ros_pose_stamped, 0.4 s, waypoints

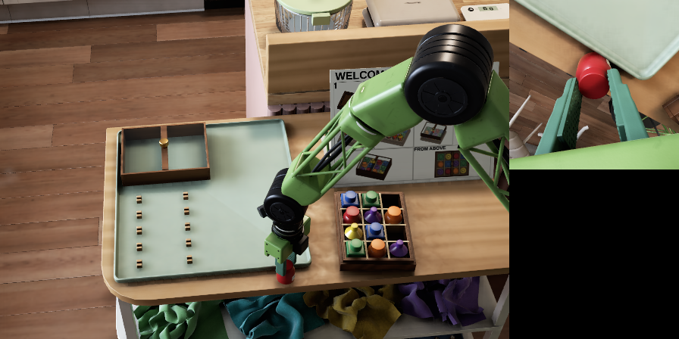R 752 162 38, 0 0 -100, -6 -100 0, 31. Base. Camera 253 1066 1436, 38 -58 -72, -84 -54 0
pose: {position: {x: 0.7522, y: 0.1623, z: 0.0383}, orientation: {x: 1.000, y: -0.029, z: -0.001, w: 0.000}}
gripper: {position: 0.0305}
base: {forward: 0.0000, left: 0.0000, turn_left: 0.000}

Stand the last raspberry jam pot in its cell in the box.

pose: {position: {x: 0.7522, y: 0.1623, z: 0.0542}, orientation: {x: 1.000, y: -0.029, z: -0.001, w: 0.000}}
gripper: {position: 0.0009}
base: {forward: 0.0001, left: 0.0000, turn_left: -0.001}
